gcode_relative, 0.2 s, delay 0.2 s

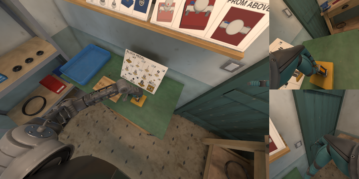R 539 -258 612, 49 29 -82, 50 -87 0, 96, tips 15 -12 123, 21 106 124, 4 106 125, -13 107 122. L 464 149 141, 0 1 -100, -64 77 1, 1, tips 15 -35 123, 16 -58 125, 6 -44 71, -10 -40 63. Base. Head 31 64. Camera 213 31 845, 38 22 -90, 51 -86 0

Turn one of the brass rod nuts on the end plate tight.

T2 G91 G1 X-0.1 Y-0.4 Z0.2 A0.0 B0.2 C-24.1 S0.0
T2 M100 (middle) 0.0 0.0 -1.6
T2 M100 (ring) 0.0 0.0 -1.6
